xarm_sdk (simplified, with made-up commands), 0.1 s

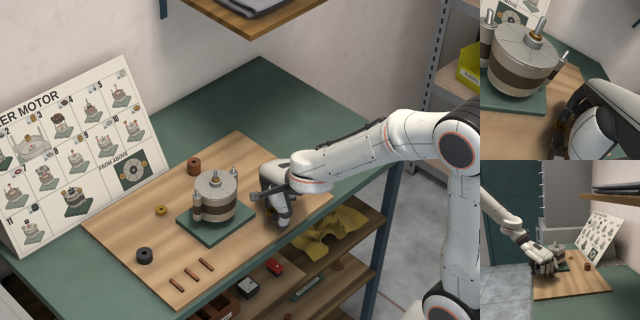R 554 -107 13, 1 -1 -100, 82 -57 2, 6, tips 25 46 154, 25 87 156, 9 61 98, -14 57 88, -30 57 79. Camera -165 944 1325, 46 -59 -67, -78 -63 2
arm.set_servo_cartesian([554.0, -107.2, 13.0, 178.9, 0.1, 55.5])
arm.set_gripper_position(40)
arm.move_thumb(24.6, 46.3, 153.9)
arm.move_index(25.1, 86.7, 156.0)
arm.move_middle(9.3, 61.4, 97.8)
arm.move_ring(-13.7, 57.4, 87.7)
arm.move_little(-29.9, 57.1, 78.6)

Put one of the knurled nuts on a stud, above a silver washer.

arm.set_servo_cartesian([554.0, -107.2, 13.1, 178.9, 0.1, 55.5])
arm.set_gripper_position(0)
arm.move_thumb(25.2, 52.0, 151.5)
arm.move_index(26.1, 80.6, 153.8)
arm.move_middle(9.3, 61.4, 93.9)
arm.move_ring(-13.7, 58.3, 83.7)
arm.move_little(-29.9, 58.1, 75.6)
